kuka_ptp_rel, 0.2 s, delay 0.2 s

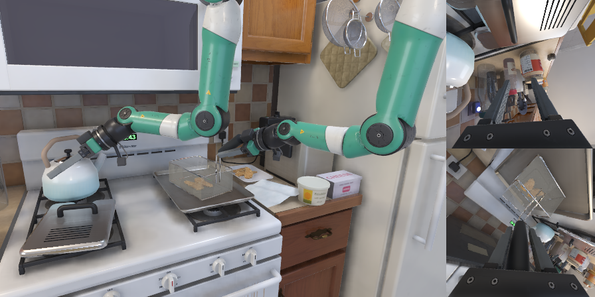R joints -64 -2 91 -156 22 119, 174 247 211, 26 89 -37, -84 2 -54, 36. L joints 95 -3 96 -38 -50 43, -154 607 183, -54 63 -56, -79 -60 8, 46. Torso joints 641. Base. Camera -652 -79 446, 90 36 -25, 38 -93 2

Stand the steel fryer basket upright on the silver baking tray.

R: PTP_REL {A1 -0.01, A2 -0.87, A3 1.51, A4 -0.49, A5 0.54, A6 0.60}
R: GRIP(64.6)
